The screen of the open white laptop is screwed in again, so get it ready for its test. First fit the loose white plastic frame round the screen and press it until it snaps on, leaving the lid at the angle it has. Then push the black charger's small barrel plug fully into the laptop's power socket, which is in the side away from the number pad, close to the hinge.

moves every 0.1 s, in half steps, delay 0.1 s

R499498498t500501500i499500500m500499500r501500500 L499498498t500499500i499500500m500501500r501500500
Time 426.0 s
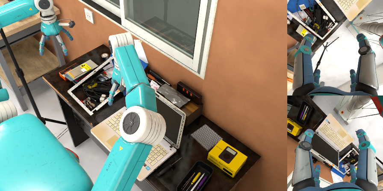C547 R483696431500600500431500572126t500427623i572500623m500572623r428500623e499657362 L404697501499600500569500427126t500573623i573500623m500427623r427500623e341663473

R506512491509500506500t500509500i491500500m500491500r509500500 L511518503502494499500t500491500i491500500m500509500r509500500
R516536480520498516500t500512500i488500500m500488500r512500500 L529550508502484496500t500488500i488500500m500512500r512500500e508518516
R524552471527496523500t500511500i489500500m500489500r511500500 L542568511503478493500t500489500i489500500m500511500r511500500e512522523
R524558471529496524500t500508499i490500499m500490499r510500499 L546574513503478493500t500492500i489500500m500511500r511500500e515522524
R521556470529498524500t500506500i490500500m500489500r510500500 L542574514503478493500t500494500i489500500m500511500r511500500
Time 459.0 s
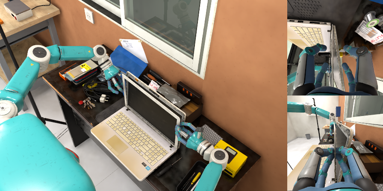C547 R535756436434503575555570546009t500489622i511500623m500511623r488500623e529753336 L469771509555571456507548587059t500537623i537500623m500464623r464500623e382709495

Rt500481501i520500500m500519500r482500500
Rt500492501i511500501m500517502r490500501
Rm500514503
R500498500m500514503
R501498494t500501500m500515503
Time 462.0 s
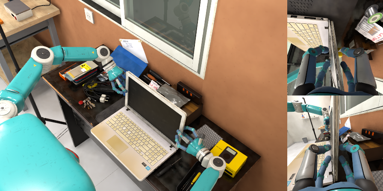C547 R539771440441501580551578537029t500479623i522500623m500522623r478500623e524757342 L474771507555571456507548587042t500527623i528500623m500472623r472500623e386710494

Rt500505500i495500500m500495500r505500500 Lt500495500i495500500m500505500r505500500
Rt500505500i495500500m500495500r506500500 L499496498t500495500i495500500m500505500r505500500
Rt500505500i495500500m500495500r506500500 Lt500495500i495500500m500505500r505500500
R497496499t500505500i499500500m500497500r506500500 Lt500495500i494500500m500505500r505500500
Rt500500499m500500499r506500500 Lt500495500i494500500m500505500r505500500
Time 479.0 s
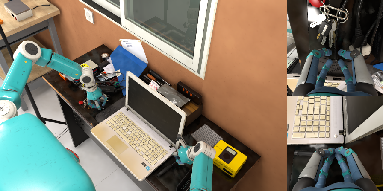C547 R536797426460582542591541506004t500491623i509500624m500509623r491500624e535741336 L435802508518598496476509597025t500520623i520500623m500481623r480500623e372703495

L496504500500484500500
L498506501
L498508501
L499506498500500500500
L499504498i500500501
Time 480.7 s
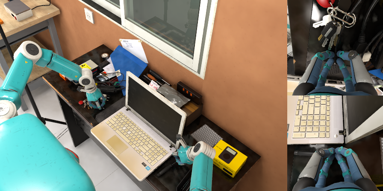C547 R536797426460582542591541506004t500491623i509500624m500509623r491500624e535741336 L434805508518598498466508594012t500513622i511500622m500488623r487500623e372703495

Li494500497m500509496
Lt500494497i492500496m500510495r511500494
Lt500493497i491500495m500512494r512500494
L499496498t500492496i490500494m500513493r514500493
L501484497t500492496i489500494m500514493r515500492
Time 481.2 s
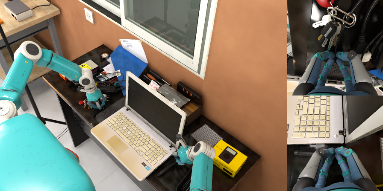C547 R536797426460582542591541506004t500491623i509500624m500509623r491500624e535741336 L435805508518598498466508594011t500512622i510500622m500488623r487500623e372703495

R497498499 L509476499502504499500t500491496i487500493m500516492r516500491
R496498500 L520476502507512496500t500491495i486500492m500517490r518500490
R495502503 L532482506510518494500t500490495i485500491m500518489r519500489
R493504504 L538488507512522493500t500491495i485500491m500520488
R493504504 L539492506512524490500t500491494i484500489m500521487r521500487
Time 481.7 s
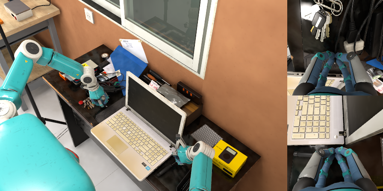C547 R535798427460582542591541506004t500491623i509500624m500509623r491500624e534742337 L440800509521598501476504597008t500509621i509500622m500488623r487500623e373701495

R493504504 L539494506512524490500t500490494i483500489m500522486
R493504504 L539494506514524491500i482500488m500523485r523500486
R493504504 L544494506514524491500t500489493i481500487m500524484r524500485e524502497
R493504504 L540494501511520491500t500488492i480500485m500525482r525500483e527504497
R495502503 L532498494506512494500t500487492i479500485m500526482r526500482
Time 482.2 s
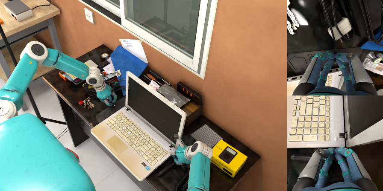C547 R534800428460582542591541506004t500491623i509500624m500509623r491500624e534743338 L452799511530595506498494600007t500509621i509500621m500488623r487500623e379703495

R497500502 L526502488503506498500t500487491i478500483m500527480r527500481
R497498502 L522502486t500486491i477500483m500528480r528500480
R495498503 L516502488t500485490i476500482m500529478r529500479
L507500493i475500481m500530477r530500478
L501498497t500484489i474500480m500531476r531500477
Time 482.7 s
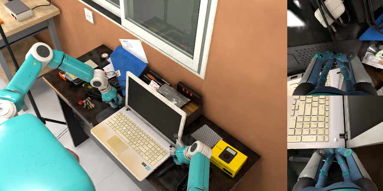C547 R534801429461582542591541506003t500492623i508500623m500509623r491500624e533743339 L458800508532594507502492600007t500508620i509500621m500488623r487500623e385704494

Lt500483488i473500478m500532474r532500475
hold
Lt500482487i472500476m500534472r533500473
Lt500481486i471500475m500534471r534500472
Lt500481485i470500473m500535469r535500470
hold
Lt500480484i469500471m500536467r536500468
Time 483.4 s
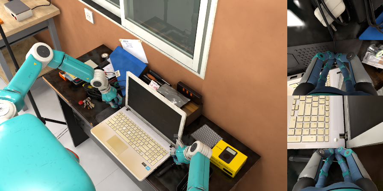C547 R534801429461582542591541506003t500492623i508500623m500509623r491500624e533743339 L458800508532594507502492600006t500508620i508500621m500488623r487500623e385704494

hold
hold
hold
hold
hold
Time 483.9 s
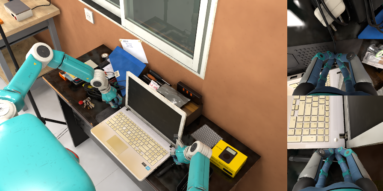C547 R534801429461582542591541506003t500492623i508500623m500509623r491500624e533743339 L458800508532594507502492600006t500508620i508500621m500488623r487500623e385704494

hold
hold
Ri501500500
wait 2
L501498494495504496500
L504498491492506491500
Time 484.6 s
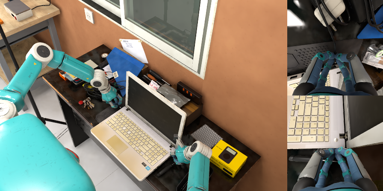C547 R534801429461582542591541506003t500492623i508500623m500509623r491500624e533743339 L458800508533594506503492600006t500508620i508500621m500488623r487500623e385704494

L502498492491506489500
L501496494492504491500
L501496497
hold
hold
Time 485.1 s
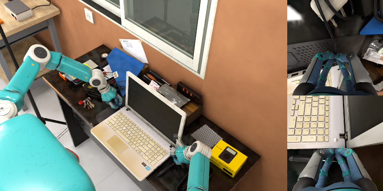C547 R534801429461582542591541506003t500492623i508500623m500509623r491500624e533743339 L459800507539592499506498600006t500508620i508500621m500488623r487500623e381708495

hold
Ri501500501
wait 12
L501498497
L505498492
L506498491
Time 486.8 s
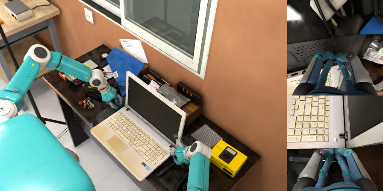C547 R534801429461582542591541506003t500492623i508500623m500509623r491500624e533743339 L460800506539592499506498600006t500508620i508500621m500488623r487500623e382708495

L506498491
L505496492
L505496492
Rt500500501 L505498492t500479483i467500469m500538465r538500466
L506498491t500476479i465500463m500541458r540500459
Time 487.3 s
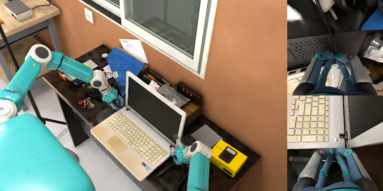C547 R534801429461582542591541506003t500492623i508500623m500509623r491500624e533743339 L461800505539592500506498600006t500508620i508500621m500488623r487500623e383707494

L510498489t500473476i462500457m500543452r543500453
L510498486t500472474i461500454m500543449r543500450
Rt500499500i502500501 L512498485499502498500
L514498484
hold
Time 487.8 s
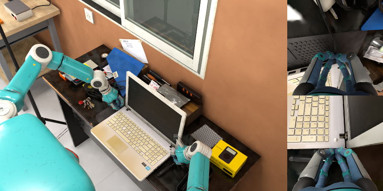C547 R534801429461582542591541506003t500492624i508500623m500509623r491500624e533743339 L461800505538592500505498600006t500508620i508500621m500488623r487500623e383707494

Rt500499500 L514500484
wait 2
L513500483
L516500480
L518500479
L519500478
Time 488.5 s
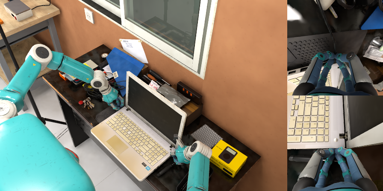C547 R534801429461582542591541506003t500492623i508500623m500509623r491500624e533743338 L462800504539592500505498600006t500508620i508500621m500488623r487500623e384707494

hold
hold
L513500483
L509500487
Ri503500502 L505500492
L501500497
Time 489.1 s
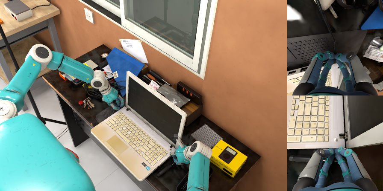C547 R534801429461582542591541506003t500492623i508500623m500509623r491500624e533743338 L461800504539592500506498600006t500508620i508500621m500488623r487500623e383707494

L499500498
Rt500499500 L497500502
Ri503500501
L495500503
hold
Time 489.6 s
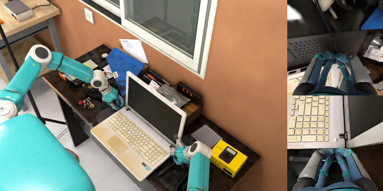C547 R534801429461582542591541506004t500492623i508500623m500509623r491500624e533743339 L461800504539592499506499600006t500508620i508500621m500488623r487500623e382708494

hold
L495500503
L493500504
hold
Rt500500501
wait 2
Rt500495501i507500501m500503500r497500500 L495500503t500473474i462500455m500543450r543500451
Rt500492500i511500501m500506500r495500500 L497498502t500479483i468500469m500537465r537500466
R497494499t500490500i512500501 L495496503t500495496i488500491m500517488r517500488
R499488498t500491500i511500501r496500500 L492494503t500508502i507500501m500497499r498500499
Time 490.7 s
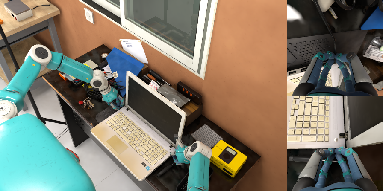C547 R534801429461582542591541506009t500489623i511500622m500512623r488500623e533743338 L461800505539592499506499600006t500508620i508500621m500488623r487500623e382708495

R503474493t500493501i509500502 L489486505t500510503i510500502m500494500r495500500
R509462487i506500501 L483474506t500511504i511500502m500493500r495500500
R514448482t500504499i494500498m500493497r506500497 L468460506i507500502m500495501r496500501
R519436478t500515493i479500489m500481489r518500489 L457450506t500501501i502500501m500498501
R521428477t500503499i495500498m500496498r504500498 L446446508
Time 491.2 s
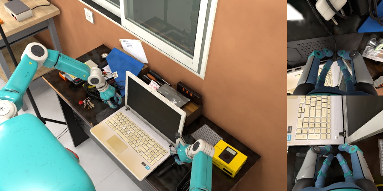C547 R536794426460582542591541506018t500482623i520500623m500514623r486500623e535740335 L457796506539592499506498600023t500519623i518500623m500482623r483500623e377704495

R518432477499498498500t500509495i486500493m500489493r512500493e515460479 L445450506i499500500m500501500
R512456485t500495504i506500505m500508504r492500504 L466468502
R504484495500500500500t500502499i497500499m500496498r504500498 L487488499
Rt500495503i506500504m500507503r493500503
hold
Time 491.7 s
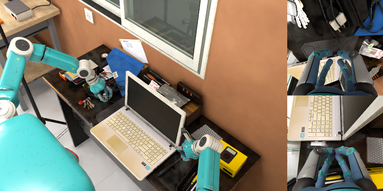C547 R540781422461582541591540506007t500489621i510500621m500509621r491500621e538733331 L447786508539592499506498600022t500518624i518500623m500482623r482500623e366698494

L497498499501498502500t500495500i495500500m500504500r504500500
R499496498 L487506494501490509500t500494500m500505500r505500500
Ri501500500 L476516489502480518500t500494500i494500500m500505500r505500500
L472518489501476521500t500494500i494500500m500506500r505500500
L472518489503474519500t500494500i494500500m500506500r505500500e526482496
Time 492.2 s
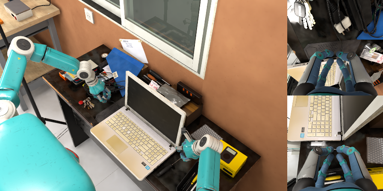C547 R540781422461582542591541506015t500485623i514500623m500514623r486500623e538733331 L443789506531595503496498600011t500512624i513500624m500487623r487500623e368696494

L469520489504474521500t500494500i494500500m500506500r505500500
L471518488502476522500t500494499i494500499m500506499r506500499
L469518489502474522500i493500499m500506499r506500499
L470518490504474521500i494500499r506500500
L472520489504476521500t500495498i494500497m500505498r505500498
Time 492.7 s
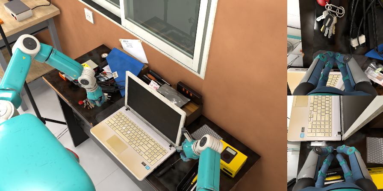C547 R540781422461582542591541506015t500485623i514500623m500514623r486500623e538733331 L435795504509599511473492596000t500506624i508500625m500493624r491500624e376693493

L472522489503476519500t500493497i491500495m500508496r507500496
L476524492501484513500i491500495r508500496
L482524495500492507500r507500496e499524506
L489514497e490524506
hold
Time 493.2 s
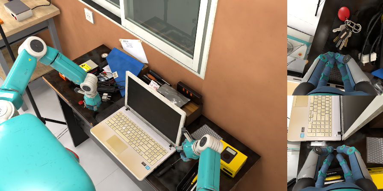C547 R540781422461582542591541506015t500485623i514500623m500514623r486500623e538733331 L429801502495599513461486591000t500506625i508500625m500493624r492500624e379697493

Lt500494496
hold
L499498498i492500495
L497504499i492500496
L496508500
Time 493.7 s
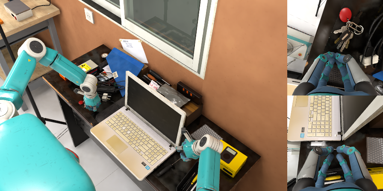C547 R540781422461582542591541506015t500485623i514500623m500514623r486500623e538733331 L428802502494599513461486591000t500506624i508500624m500493624r492500624e379698494

L495506503
L496502505t500495497i492500496
L497500507i493500496
L499498506r506500497
L503496505
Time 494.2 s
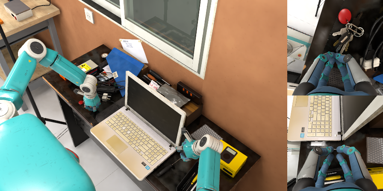C547 R540781422461582542591541506015t500485623i514500623m500514623r486500623e538733331 L428804504494599513461486591000t500506624i508500624m500493624r492500624e378699494

L503496505m500507496
L502498503
hold
hold
hold
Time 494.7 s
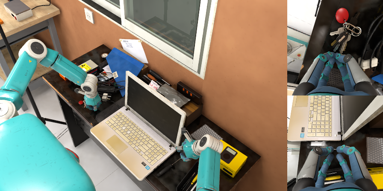C547 R540781422461582542591541506015t500485623i514500623m500514623r486500623e538733331 L428804504494599513461486591000t500506624i508500624m500494624r492500624e379700494

L501494494t500497497i495500497m500505497r504500497
L504486488t500504498i502500498m500498498r498500498
L507474484t500511499i509500499m500491499r491500499
L507460484t500512500i511500500m500489500r490500500
L504444483
L503434482
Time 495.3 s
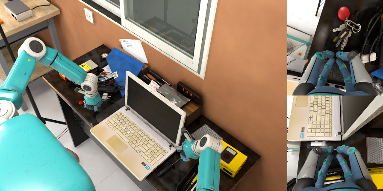C547 R540781422461582542591541506015t500485623i514500623m500514623r486500623e538733331 L430797501494599513461486591017t500516623i516500623m500486623r484500623e377695493

L499434484t500501500i502500500
L497442488e485462491
L497464492t500499500i499500500r501500500e491476494
L500486496r501500500
Li499500500
